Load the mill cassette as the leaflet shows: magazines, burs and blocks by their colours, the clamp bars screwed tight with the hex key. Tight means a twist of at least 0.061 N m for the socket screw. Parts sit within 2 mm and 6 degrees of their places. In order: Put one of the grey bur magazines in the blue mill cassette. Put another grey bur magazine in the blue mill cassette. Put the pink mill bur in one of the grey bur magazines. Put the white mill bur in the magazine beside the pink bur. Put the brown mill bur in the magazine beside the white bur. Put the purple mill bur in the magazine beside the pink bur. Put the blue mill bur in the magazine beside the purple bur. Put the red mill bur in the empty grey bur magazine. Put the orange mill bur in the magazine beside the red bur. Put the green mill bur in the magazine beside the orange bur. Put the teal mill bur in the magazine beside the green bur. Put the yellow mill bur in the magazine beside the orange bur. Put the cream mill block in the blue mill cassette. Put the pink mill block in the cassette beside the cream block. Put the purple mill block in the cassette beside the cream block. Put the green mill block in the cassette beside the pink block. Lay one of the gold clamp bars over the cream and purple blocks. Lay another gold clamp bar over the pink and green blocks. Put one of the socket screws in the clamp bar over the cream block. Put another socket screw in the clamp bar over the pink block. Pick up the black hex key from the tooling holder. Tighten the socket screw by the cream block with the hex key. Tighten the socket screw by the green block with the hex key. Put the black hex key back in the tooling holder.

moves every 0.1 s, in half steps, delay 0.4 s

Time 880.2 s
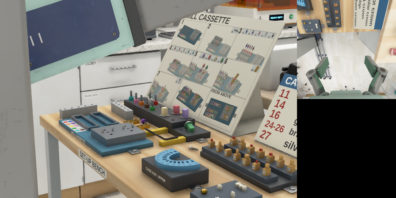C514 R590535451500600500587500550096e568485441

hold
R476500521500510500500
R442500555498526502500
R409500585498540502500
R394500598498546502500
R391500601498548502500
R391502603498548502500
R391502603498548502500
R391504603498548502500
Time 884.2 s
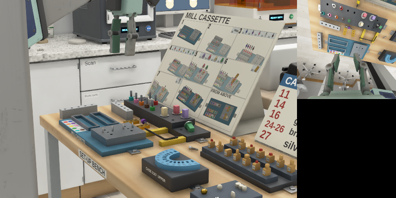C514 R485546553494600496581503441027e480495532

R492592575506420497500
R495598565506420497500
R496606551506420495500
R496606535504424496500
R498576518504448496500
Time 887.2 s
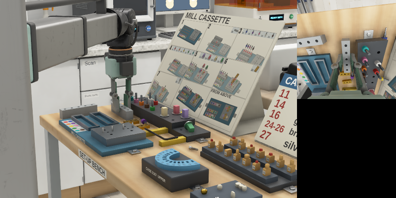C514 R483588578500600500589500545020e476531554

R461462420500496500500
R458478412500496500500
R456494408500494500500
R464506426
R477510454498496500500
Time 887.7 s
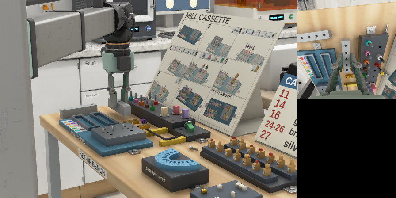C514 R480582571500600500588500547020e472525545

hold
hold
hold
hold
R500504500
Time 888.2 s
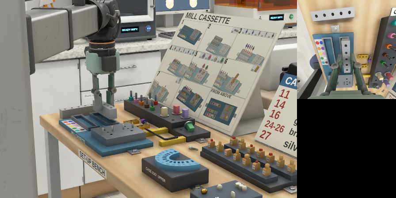C514 R472581556501600500587499549020e466525531

R500508500
R500518500
R500522500
R500518500
R500510500
hold
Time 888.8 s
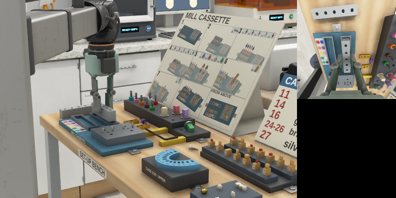C514 R472583556500600500587500550020e466527532

hold
R500502500500500500510
hold
hold
hold
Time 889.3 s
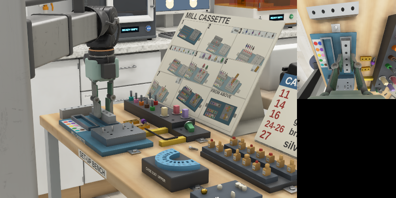C514 R472585556500600500587500550020e466529532

hold
hold
R500490500
R500474500
R497464506500518500504
R489468513500552500500
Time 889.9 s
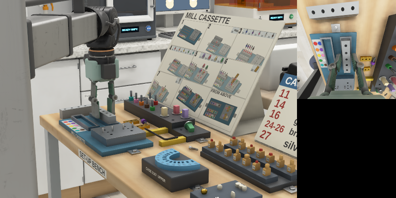C514 R472586556500600500587500550030e466529532

R477478527500580500500
R462488542500596500500
R452492558500600500500
R443496569500602500500
R440500571500602500500
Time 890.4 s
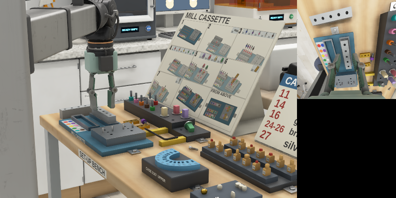C514 R471580558500600500596500528034e464524534

R441504567502604500500
R448510558502604500500
R461514545502604500500
R475516529500584502500
R489512513500552502500
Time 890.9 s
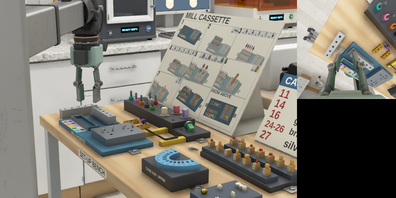C514 R459579571501600500589499455034e454523547

R496508504
hold
hold
hold
R500508500
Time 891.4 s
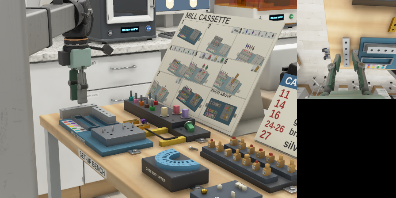C514 R454582577500600500554500416034e450526553

R500518500
R500532500
R500540500
R500532500
hold
hold
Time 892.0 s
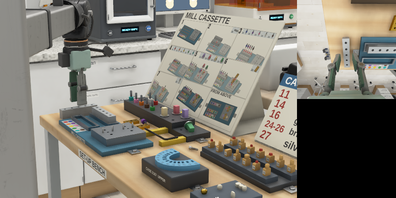C514 R453584577500600500553500416034e450528552

hold
R500500500500500500479
hold
hold
hold
hold
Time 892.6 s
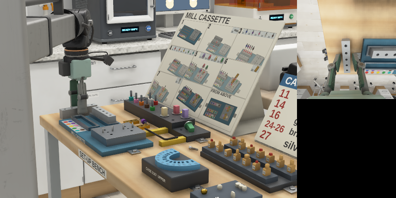C514 R453589577500600500554500416034e450532552

hold
R500498500
R500492500
R500482498500494500500
R503464488500466500500
R507450475500434500500
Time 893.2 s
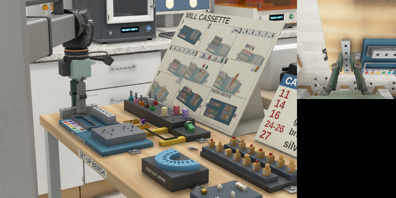C514 R453589577500600500554500416020e450532552

R513446454500410500500
R517454436500402500500
R521468419500398500500
R522482411500398500500
R522496411500398500500
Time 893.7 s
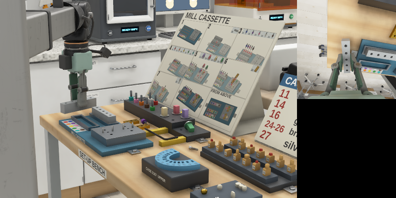C514 R454581574500600500577500436020e451525549

R521508417500398498500
R519520434500398498500
R513528452500402498500
R507524473498430500500
R503518488
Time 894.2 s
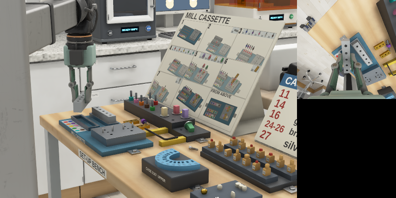C514 R459578556500600500600500506020e454522531

hold
R500504500500498500500
hold
hold
R500502500
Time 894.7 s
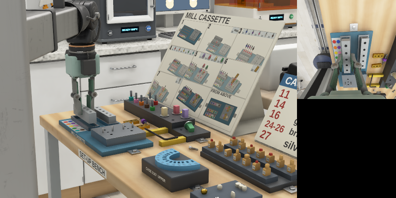C514 R461582549500600500587500549020e456526525

R500506500
R500516500
R500524500
R500520500
hold
hold
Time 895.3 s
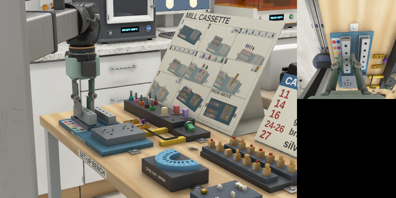C514 R461583549500600500587500549020e456527525

hold
R500502500500498500510
hold
hold
hold
R500490500
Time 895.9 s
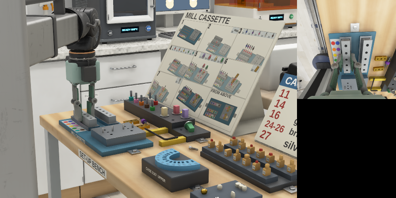C514 R461586549500600500587500550020e456529525

R500474500
R516458516500502500493
R543448543
R571452575
R587462593
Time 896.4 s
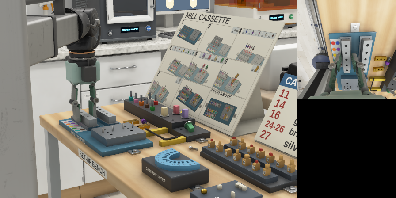C514 R461584549500600500587500550030e456528525

R592474600
R596482602
R596492602
R596502602
R580518582
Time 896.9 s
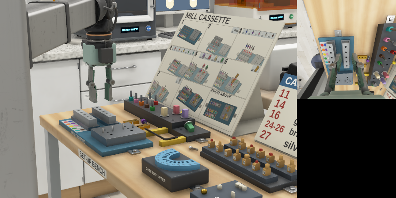C514 R474575564500600500587500549028e468520540

R548536551
R520548520
R504548504
R500538500
R500522500
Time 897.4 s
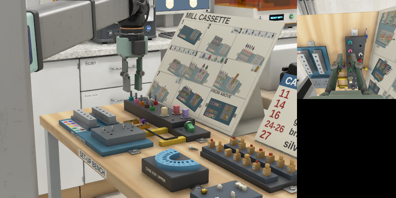C514 R492577583500600499587500549023e484521560

hold
hold
hold
R500500500500500500486
hold
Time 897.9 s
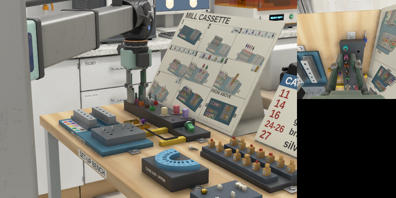C514 R493584584500600500587500549023e485527560

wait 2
R500500500
hold
R500490500500500500496
R500474500
R500458500
R500450500
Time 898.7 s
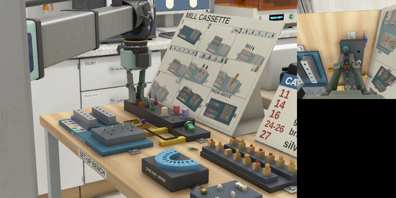C514 R493584584500600500587500549012e485527560

R486452481
R460460448
R436470415
R422482394
R419498388
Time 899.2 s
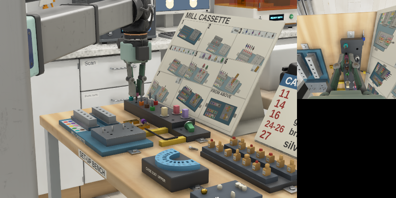C514 R493577584500600500587500549012e484520560

R419512390
R434516411
R460514446
R484508480
hold
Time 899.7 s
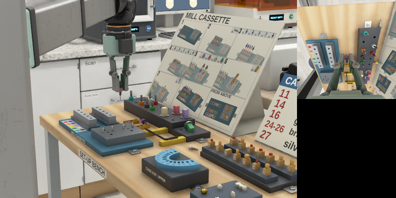C514 R479573565500600500587500549012e470518538

hold
hold
R502506500
R502512498
R502522498
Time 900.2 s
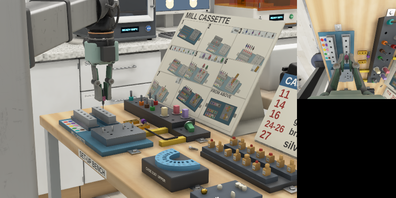C514 R472575556500600500587500549012e466519532

R500530500
R500534500
R500530500
R500520500
hold
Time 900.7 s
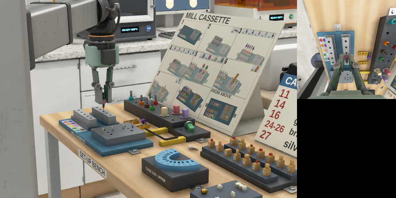C514 R473578555500600500587500549012e466522532

hold
hold
R500500500500500500511
hold
hold
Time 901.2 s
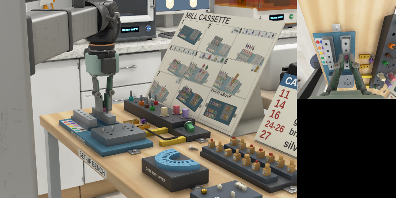C514 R472582556500600500587500549012e466526532

hold
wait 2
R500484500
R500454500
R516440514
R543448541
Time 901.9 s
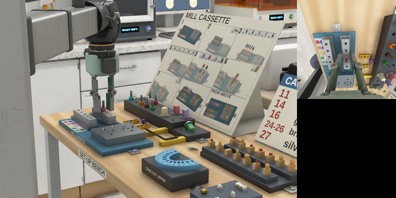C514 R472582556500600500587500549023e466526532

R570470569
R586490583
R590500587
R590506587
R590512587
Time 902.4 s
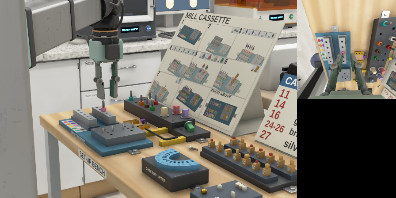C514 R476573559500600500587500549023e468519534

R588522583
R570534567
R543544540
R516544516
R502542504
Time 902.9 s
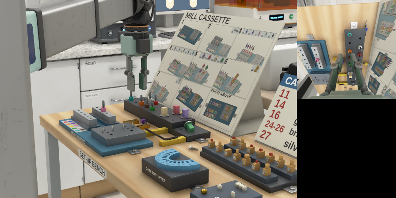C514 R497574580500600500587500549023e489519557

R500532500
hold
hold
hold
R500502500500500500486
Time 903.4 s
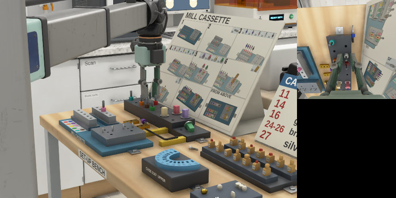C514 R502583585500600500587500549023e494527562

hold
hold
hold
hold
hold
R500496500500500500496
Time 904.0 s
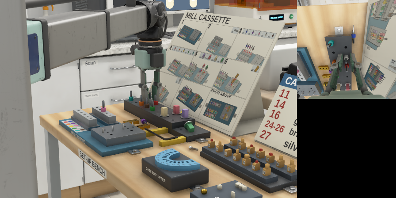C514 R502584585500600500587500549012e494528562

R500482500
R500464500
R500452500
R498446496
R482442480
R465438460
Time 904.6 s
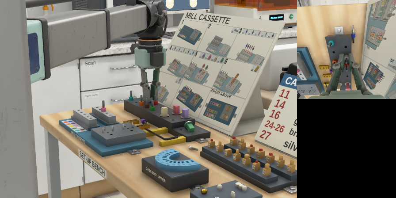C514 R502583585500600500587500549012e494527562

R445446436
R435462421
R430480413
R428492411
R426504412
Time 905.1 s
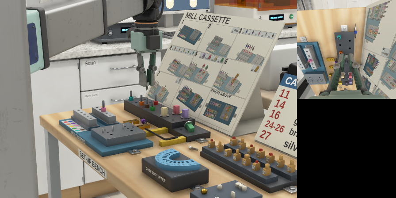C514 R498569579500600500587500549012e489514556

R426516416
R435534421
R444550432
R463544456
R481526478
